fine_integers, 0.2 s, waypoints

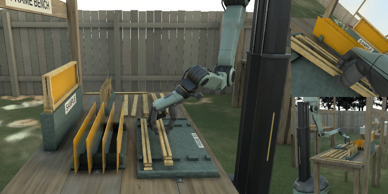R 514 360 50, 8 -1 -100, 99 -7 8, 22, tips 20 34 148, 31 75 150, 8 75 150, -14 51 68. Base. Camera 680 1304 440, -10 -96 -26, -99 10 0
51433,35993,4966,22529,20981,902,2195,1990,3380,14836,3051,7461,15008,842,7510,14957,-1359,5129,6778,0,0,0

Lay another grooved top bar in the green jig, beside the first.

51493,36013,4863,22490,21045,906,709,2217,4997,14429,2971,6540,14763,801,6887,14721,-1354,5045,6833,-7,0,5
